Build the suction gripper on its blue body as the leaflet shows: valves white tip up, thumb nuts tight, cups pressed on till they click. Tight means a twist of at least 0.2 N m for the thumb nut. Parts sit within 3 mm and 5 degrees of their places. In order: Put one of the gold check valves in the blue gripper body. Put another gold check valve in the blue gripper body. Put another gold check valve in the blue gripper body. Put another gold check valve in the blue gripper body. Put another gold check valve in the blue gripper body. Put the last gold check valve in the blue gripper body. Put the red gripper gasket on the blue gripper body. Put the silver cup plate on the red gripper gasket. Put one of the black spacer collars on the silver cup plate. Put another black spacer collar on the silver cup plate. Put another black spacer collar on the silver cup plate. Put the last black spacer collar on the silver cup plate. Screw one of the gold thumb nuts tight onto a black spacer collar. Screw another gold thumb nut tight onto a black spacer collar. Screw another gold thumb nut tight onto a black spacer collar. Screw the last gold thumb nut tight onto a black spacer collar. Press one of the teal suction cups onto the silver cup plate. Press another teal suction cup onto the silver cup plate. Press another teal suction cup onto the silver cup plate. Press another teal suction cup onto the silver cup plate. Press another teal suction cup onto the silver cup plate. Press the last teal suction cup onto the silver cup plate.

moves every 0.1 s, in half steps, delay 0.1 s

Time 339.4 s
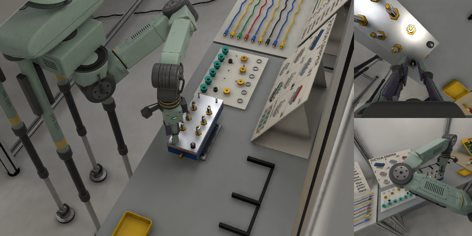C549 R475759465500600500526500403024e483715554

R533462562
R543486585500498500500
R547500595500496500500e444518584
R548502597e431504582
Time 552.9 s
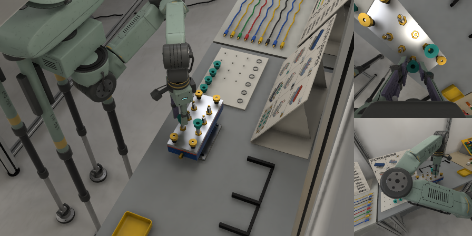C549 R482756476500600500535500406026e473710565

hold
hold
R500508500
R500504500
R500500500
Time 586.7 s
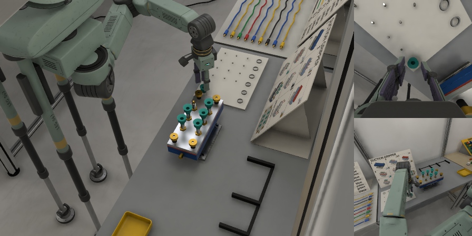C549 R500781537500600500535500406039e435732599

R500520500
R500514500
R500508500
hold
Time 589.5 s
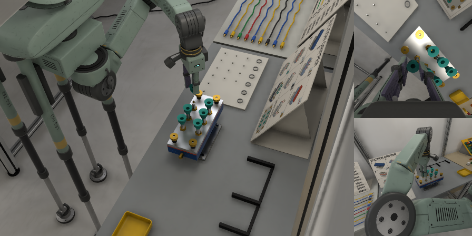C549 R491749499500600500534500406027e459712579

R498518491e511514498
R499512499
R500506500
hold
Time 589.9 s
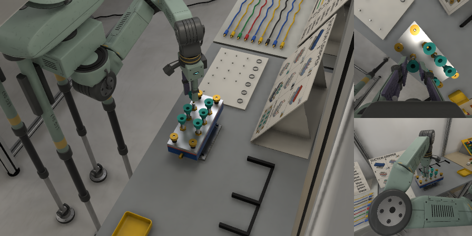C549 R491752497500600500534500406027e461714579

hold
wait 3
R500506500
R500512500
R500514500
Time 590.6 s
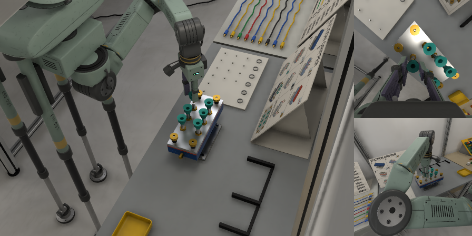C549 R491753497500600500534500406027e461714580

R500512500
hold
hold
hold
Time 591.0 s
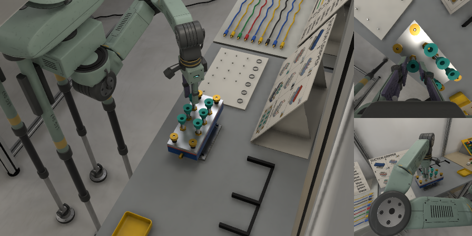C549 R491755497500600500534500406027e461715580

R500506500
R500512500
R500512500
R500512500
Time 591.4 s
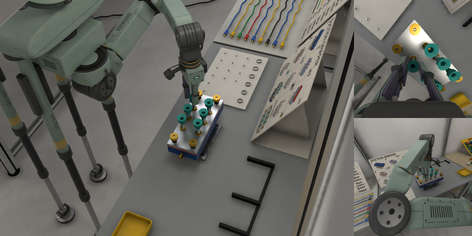C549 R491756497500600500534500406027e461716580

hold
hold
R500506500
R500502500
R499500499
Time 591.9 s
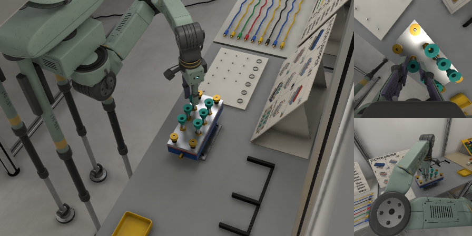C549 R491757497500600500534500406027e461716580

R500498500
hold
hold
R500496500500500500515
R500496500500500500512
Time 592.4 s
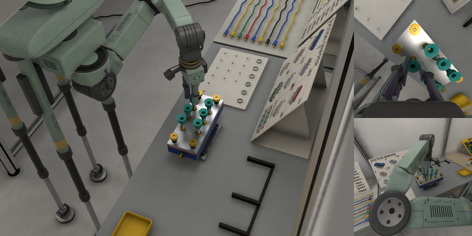C549 R491757497500600500534500406027e461716580

hold
hold
R500502500
hold
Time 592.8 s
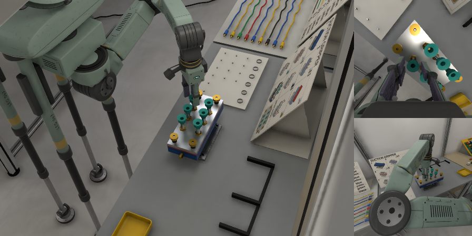C549 R491756497500600500534500406039e461715580

hold
hold
R500486500
R500470500500500500540
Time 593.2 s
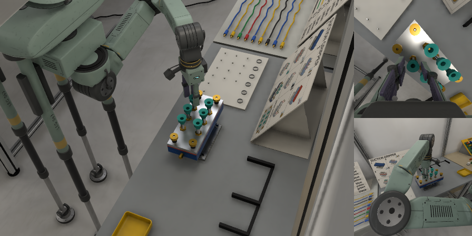C549 R491755497500600500534500406039e461715580

R500454500500500500540
R499444499500500500540
R500440500500500500539e505484487
R500442500e509488486
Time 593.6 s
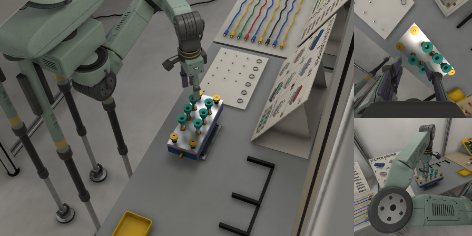C549 R491744497500600500534500406062e461711577

R500446500e513494485
R500450500e512492484
R501462499e512496486
R500472500e512500489
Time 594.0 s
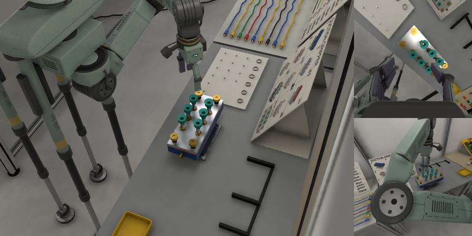C549 R491733497500600500535500406085e464710574

R500486500
hold
hold
hold
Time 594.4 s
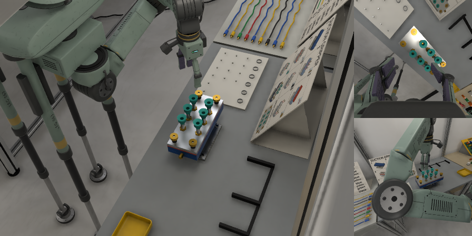C549 R491731497500600500534500406085e465710574

hold
hold
hold
hold
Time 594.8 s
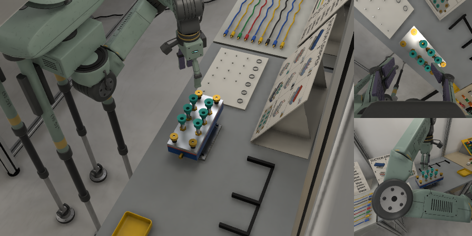C549 R491731497500600500534500406085e465710574

hold
hold
hold
hold
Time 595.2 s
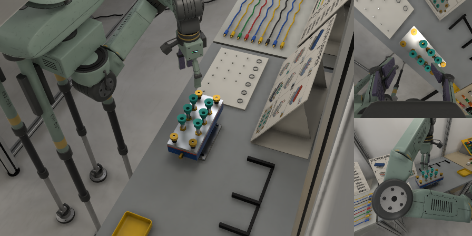C549 R491731497500600500534500406085e465710574

done
